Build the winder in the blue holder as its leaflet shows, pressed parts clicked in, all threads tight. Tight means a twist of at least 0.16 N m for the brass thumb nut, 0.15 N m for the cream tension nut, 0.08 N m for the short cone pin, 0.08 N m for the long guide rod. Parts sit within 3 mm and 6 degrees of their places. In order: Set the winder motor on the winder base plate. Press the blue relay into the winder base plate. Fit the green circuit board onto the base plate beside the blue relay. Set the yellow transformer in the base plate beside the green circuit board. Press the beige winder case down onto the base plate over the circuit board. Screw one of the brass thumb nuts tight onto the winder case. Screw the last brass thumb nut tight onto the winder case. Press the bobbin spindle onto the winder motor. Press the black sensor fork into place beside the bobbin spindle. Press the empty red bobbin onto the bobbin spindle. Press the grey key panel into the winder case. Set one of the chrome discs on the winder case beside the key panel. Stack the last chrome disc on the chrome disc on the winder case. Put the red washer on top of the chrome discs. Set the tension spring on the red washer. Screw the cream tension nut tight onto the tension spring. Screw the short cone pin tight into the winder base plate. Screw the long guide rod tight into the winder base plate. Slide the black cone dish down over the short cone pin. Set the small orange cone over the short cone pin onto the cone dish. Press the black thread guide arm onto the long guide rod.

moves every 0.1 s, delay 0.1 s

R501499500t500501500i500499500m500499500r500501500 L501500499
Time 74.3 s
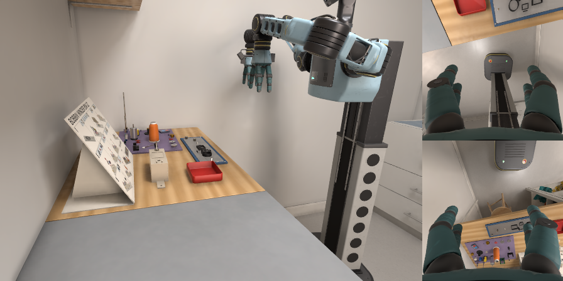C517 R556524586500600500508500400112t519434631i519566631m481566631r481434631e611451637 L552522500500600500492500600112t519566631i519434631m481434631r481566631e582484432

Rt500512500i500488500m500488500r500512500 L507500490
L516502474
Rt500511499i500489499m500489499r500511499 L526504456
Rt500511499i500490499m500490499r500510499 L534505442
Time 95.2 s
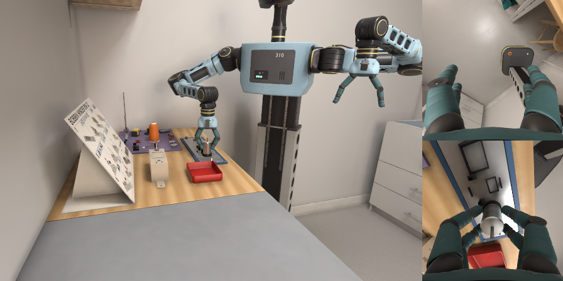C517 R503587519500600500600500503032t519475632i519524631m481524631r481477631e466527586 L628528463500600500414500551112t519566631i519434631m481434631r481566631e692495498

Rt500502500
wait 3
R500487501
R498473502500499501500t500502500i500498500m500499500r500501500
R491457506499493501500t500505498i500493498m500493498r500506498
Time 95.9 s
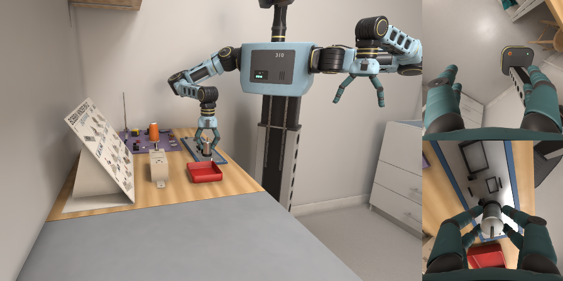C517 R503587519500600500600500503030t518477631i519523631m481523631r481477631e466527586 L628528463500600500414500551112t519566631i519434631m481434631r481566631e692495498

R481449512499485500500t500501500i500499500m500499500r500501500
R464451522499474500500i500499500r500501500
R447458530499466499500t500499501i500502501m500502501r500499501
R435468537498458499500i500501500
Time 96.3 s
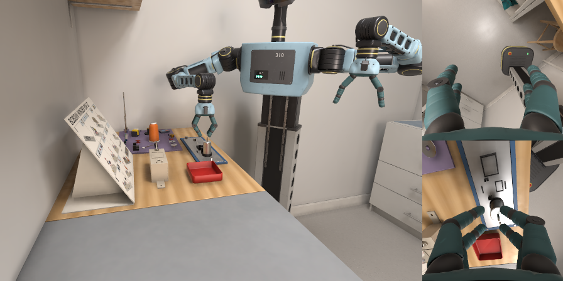C517 R498572522500600499599500516025t518479631i519520631m481520631r481479630e463519591 L628528463500600500414500551112t519566631i519434631m481434631r481566631e692495498

R429474540498454499500
R427478541498450499500
R427479541498447499500
R428479541498444498500
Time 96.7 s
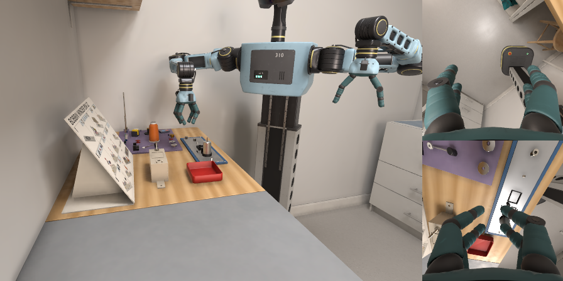C517 R477563535502600497579500561026t518479631i519521631m481522631r481479631e464500612 L628528463500600500414500551112t519566631i519434631m481434631r481566631e692495498

R429479543499443498500
R431480545499442498500e515478522
R433480548500441498500e512487517
R437481552500440497500
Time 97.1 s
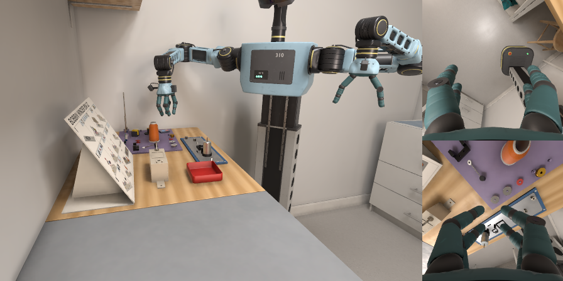C517 R454556549507600498528500596026t518479631i519521631m481522631r481479631e470488623 L628528463500600500414500551112t519566631i519434631m481434631r481566631e692495498

R440480555501440497500
R443480559502441498500
R445480561502442498500
R447481563503444499500
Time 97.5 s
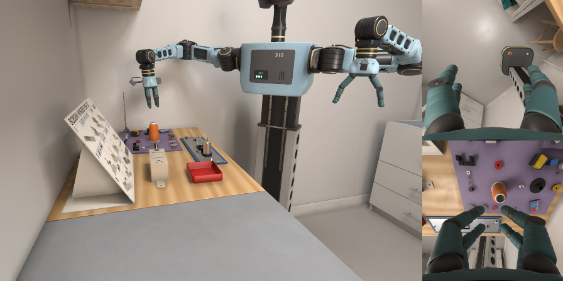C517 R434550567511599503462501593026t518479631i519521631m481522631r481479631e473485627 L627528463500600500414500551112t519566631i519434631m481434631r481566631e692495498

R447481563503446499500
R447483564504450500500
R448486563504453500500
R451500560504457500500
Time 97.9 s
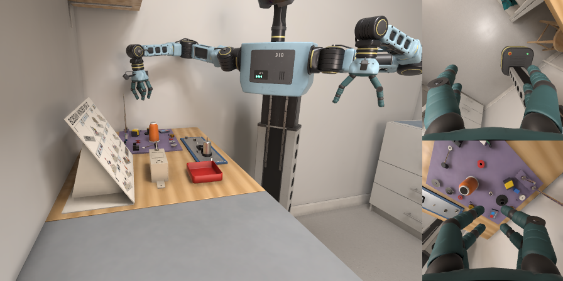C517 R417543588508599511416501554026t518479631i519521631m481522631r481479631e474484628 L628528463500600500414500551112t519566631i519434631m481434631r481566631e692495498

R457518554504462500500
R471541537503474501500
R484557520
R495561507
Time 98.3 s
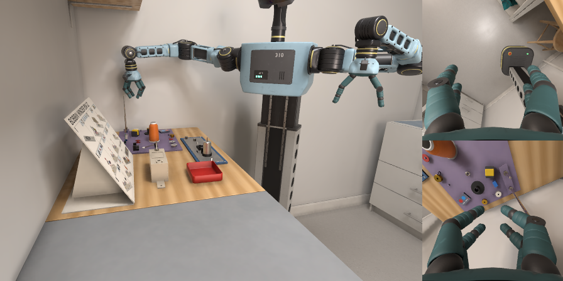C517 R403547607503599515401501514026t518479631i519521631m481522631r481479631e472486625 L628528463500600500414500551112t519566631i519434631m481434631r481566631e692495498

R500557501
R502546499501499501500
R502535499
R502521499
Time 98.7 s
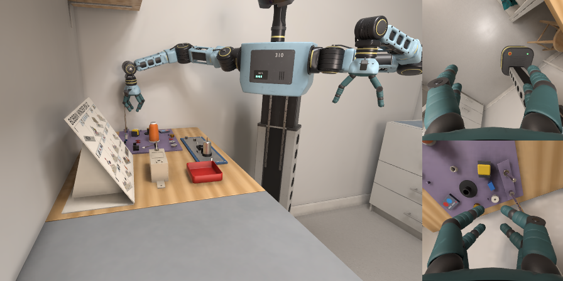C517 R401566609502599517400500510026t518479631i519521631m481522631r481479631e470490623 L627528463500600500414500551112t519566631i519434631m481434631r481566631e692495498

R501511500
R501504500
hold
hold
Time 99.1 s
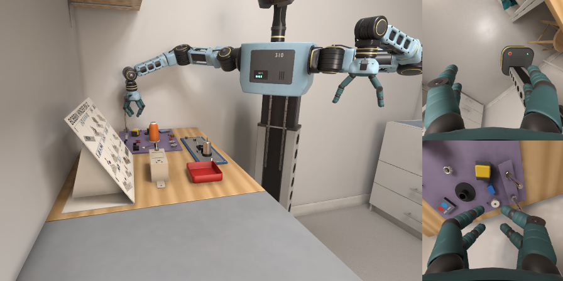C517 R401571608501599517400500509026t518479631i519521631m481522631r481479631e469491622 L627528463500600500414500551112t519566631i519434631m481434631r481566631e692495498

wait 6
R502498500
hold
hold
hold
hold
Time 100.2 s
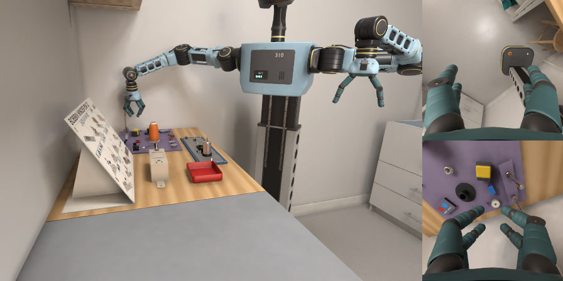C517 R401571608501599517400500509026t518479631i519521631m481522631r481479631e469491622 L627528463500600500414500551112t519566631i519434631m481434631r481566631e692495498

R502505499502500503500
R503511498505499506500
R504519497507499509500
R504524497508499510500
R504528497507500509500
